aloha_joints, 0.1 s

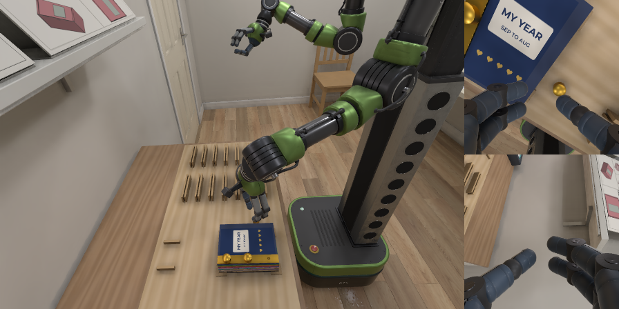R joints 23 -10 127 35 -99 -56, 501 -194 1215, 70 68 -21, 15 15 98, 11, tips 0 -14 145, 12 14 147, -12 14 147. L joints 27 8 75 35 -84 86, 481 370 907, -5 8 -100, 46 -88 -9, 28, tips 0 23 145, 12 -22 146, -12 -22 147. Torso joints 842. Base. Camera 505 800 1452, 4 -79 -62, -100 0 -7
[0.475, 0.139, 1.301, 0.612, -1.465, 1.502, 0.22, 0.000, 0.023, 0.145, 0.012, -0.022, 0.146, -0.012, -0.022, 0.147, 0.399, -0.168, 2.216, 0.609, -1.722, -0.975, 0.09, 0.000, -0.014, 0.145, 0.012, 0.014, 0.147, -0.012, 0.014, 0.147, 0.842, 0.000, 0.000, 0.000]

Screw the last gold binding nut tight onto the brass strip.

[0.426, 0.030, 1.424, 0.550, -1.126, 2.033, 0.23, 0.000, 0.023, 0.145, 0.012, -0.022, 0.146, -0.012, -0.022, 0.147, 0.399, -0.168, 2.215, 0.609, -1.721, -0.975, 0.09, 0.000, -0.014, 0.145, 0.012, 0.014, 0.147, -0.012, 0.013, 0.147, 0.842, 0.000, 0.000, 0.000]
